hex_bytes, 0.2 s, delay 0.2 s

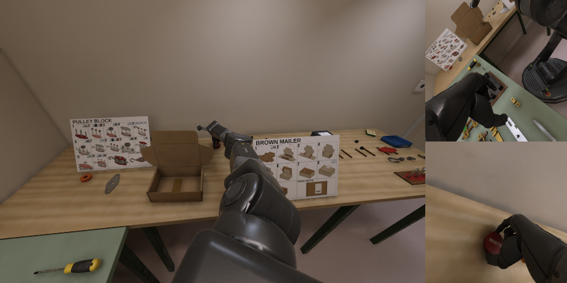R 29 609 814, 0 100 0, 33 0 94, 32, tips 15 14 124, 15 78 125, 7 44 65, -9 40 58, -21 41 53. L -368 503 -301, 0 100 -1, -24 -1 -97, 40, tips 15 -9 124, 15 -85 125, 7 -43 74, -10 -40 66, -21 -39 59. Base. Head -66 35. Camera 626, 0 58 81, 100 0 0

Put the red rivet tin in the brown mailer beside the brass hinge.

8017F65A1800800800D268008008008008008008008008007F48097F77FC80C7F8800800800800800800955800800800800800800800800800800800800800800800800800800800800
